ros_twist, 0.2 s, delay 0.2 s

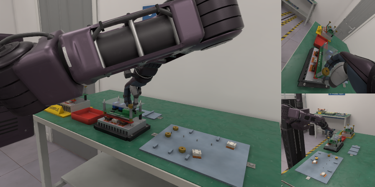R 444 -91 124, 1 -1 -100, 40 92 0, 23, tips 11 22 104, 20 58 104, 6 57 105, -8 35 47, -18 35 43. Base. Camera -59 -476 324, 80 55 -24, 57 -82 2

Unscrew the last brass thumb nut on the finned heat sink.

twist: {linear: {x: -0.003, y: -0.001, z: -0.004}, angular: {x: 0.01, y: -0.02, z: -1.33}}
gripper: {position: 0.024}
thumb: {thumb_x: 0.000, thumb_y: 0.000, thumb_z: 0.000}
index: {index_x: 0.000, index_y: 0.000, index_z: 0.000}
middle: {middle_x: 0.000, middle_y: 0.000, middle_z: 0.000}
ring: {ring_x: 0.000, ring_y: -0.002, ring_z: 0.019}
little: {little_x: 0.005, little_y: -0.001, little_z: 0.013}
cmd_vel: {linear: {x: 0.000, y: 0.000}, angular: {z: 0.00}}
